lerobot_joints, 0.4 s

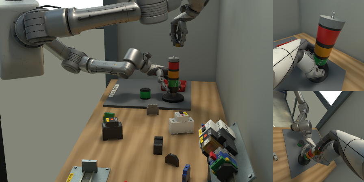R joints 90 48 -71 71 128 -76 -58, 715 -129 295, 0 0 -100, -14 99 0, 20, tips 15 32 134, 25 67 136, 7 69 135, -11 62 132. L joints 43 19 -56 89 6 -56 110, 726 -71 70, 23 -65 -72, -94 -34 0, 56, tips 13 -16 134, 25 -87 136, 7 -89 136, -11 -83 131. Torso joints 741. Base. Camera -207 -1614 656, 41 85 -32, 90 -44 -1
{"right_j1.pos": 90.4, "right_j2.pos": 47.9, "right_j3.pos": -71.0, "right_j4.pos": 71.1, "right_j5.pos": 127.6, "right_j6.pos": -76.0, "right_j7.pos": -57.7, "right_grip.pos": 19, "right_thumb_x.pos": 15.5, "right_thumb_y.pos": 31.8, "right_thumb_z.pos": 134.2, "right_index_x.pos": 25.3, "right_index_y.pos": 67.0, "right_index_z.pos": 135.9, "right_middle_x.pos": 6.8, "right_middle_y.pos": 68.6, "right_middle_z.pos": 135.1, "right_ring_x.pos": -11.0, "right_ring_y.pos": 61.7, "right_ring_z.pos": 131.7, "left_j1.pos": 43.4, "left_j2.pos": 18.8, "left_j3.pos": -56.2, "left_j4.pos": 89.2, "left_j5.pos": 5.5, "left_j6.pos": -56.1, "left_j7.pos": 110.5, "left_grip.pos": 54, "left_thumb_x.pos": 12.9, "left_thumb_y.pos": -15.8, "left_thumb_z.pos": 134.0, "left_index_x.pos": 25.1, "left_index_y.pos": -86.8, "left_index_z.pos": 135.7, "left_middle_x.pos": 6.6, "left_middle_y.pos": -89.0, "left_middle_z.pos": 135.6, "left_ring_x.pos": -11.1, "left_ring_y.pos": -82.8, "left_ring_z.pos": 131.4, "t1.pos": 741.3, "forward.pos": 0.0, "left.pos": 0.0, "turn_left.pos": 0.0}

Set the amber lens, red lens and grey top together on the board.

{"right_j1.pos": 90.2, "right_j2.pos": 58.6, "right_j3.pos": -74.5, "right_j4.pos": 83.9, "right_j5.pos": 124.9, "right_j6.pos": -64.5, "right_j7.pos": -42.4, "right_grip.pos": 5, "right_thumb_x.pos": 16.6, "right_thumb_y.pos": 48.3, "right_thumb_z.pos": 129.1, "right_index_x.pos": 23.2, "right_index_y.pos": 54.1, "right_index_z.pos": 131.8, "right_middle_x.pos": 6.8, "right_middle_y.pos": 63.6, "right_middle_z.pos": 134.1, "right_ring_x.pos": -11.0, "right_ring_y.pos": 61.7, "right_ring_z.pos": 131.7, "left_j1.pos": 46.7, "left_j2.pos": 20.1, "left_j3.pos": -54.0, "left_j4.pos": 94.6, "left_j5.pos": 9.8, "left_j6.pos": -62.5, "left_j7.pos": 108.9, "left_grip.pos": 62, "left_thumb_x.pos": 11.9, "left_thumb_y.pos": -10.9, "left_thumb_z.pos": 134.0, "left_index_x.pos": 25.1, "left_index_y.pos": -90.8, "left_index_z.pos": 135.7, "left_middle_x.pos": 6.6, "left_middle_y.pos": -90.9, "left_middle_z.pos": 135.6, "left_ring_x.pos": -11.1, "left_ring_y.pos": -91.3, "left_ring_z.pos": 131.4, "t1.pos": 742.0, "forward.pos": 0.0, "left.pos": -0.1, "turn_left.pos": 0.0}
